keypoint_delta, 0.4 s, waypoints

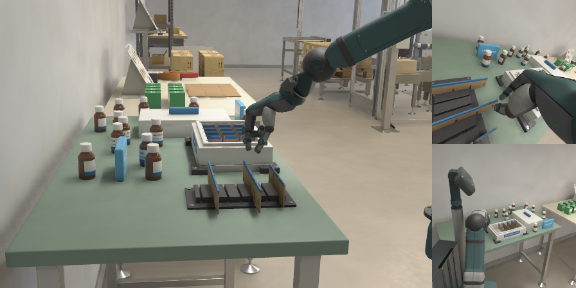R 93 298 1113, -21 95 -22, -72 0 70, 3, tips 15 33 124, 15 60 126, 7 43 74. Base. Camera 393, 0 26 97, 100 -2 0

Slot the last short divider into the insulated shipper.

R500500501496500502503500495t500500500i500501500m500500500 B621515644
